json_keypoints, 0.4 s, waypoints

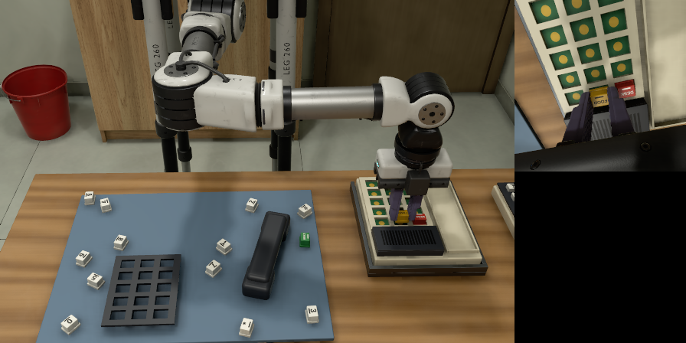R 656 320 60, 0 0 -100, 1 100 0, 19. Base. Camera 1336 57 725, -77 2 -64, 2 100 0
{"arm": {"points": [655.2, 319.9, 180.5, 655.5, 300.7, 60.4, 655.9, 340.0, 60.5]}, "base": [0.0, 0.0, 0.000]}

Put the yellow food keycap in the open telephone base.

{"arm": {"points": [655.9, 319.6, 171.8, 656.4, 302.4, 51.8, 656.8, 337.7, 51.9]}, "base": [-0.2, 0.1, 0.000]}
